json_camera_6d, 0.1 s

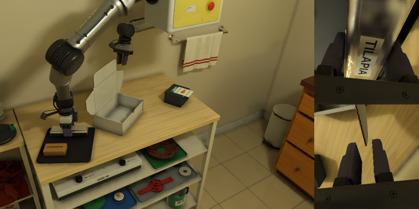R -192 -231 1554, -15 94 31, -92 -25 29, 19. L -422 121 1365, -5 84 55, -9 -55 83, 54. Base. Camera 912, 5 -84 -55
{"right": {"position": [-0.192, -0.231, 1.554], "rotation": [-0.349, 0.239, -0.906, -0.925, -0.246, 0.291], "gripper": 0.019}, "left": {"position": [-0.422, 0.121, 1.365], "rotation": [-0.995, 0.005, -0.100, -0.086, -0.550, 0.831], "gripper": 0.054}, "base": [0.000, 0.000, 0.000]}

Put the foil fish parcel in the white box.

{"right": {"position": [-0.192, -0.231, 1.553], "rotation": [-0.349, 0.239, -0.906, -0.924, -0.246, 0.291], "gripper": 0.019}, "left": {"position": [-0.424, 0.089, 1.339], "rotation": [-0.994, 0.014, -0.105, -0.095, -0.550, 0.830], "gripper": 0.052}, "base": [0.000, 0.000, 0.000]}
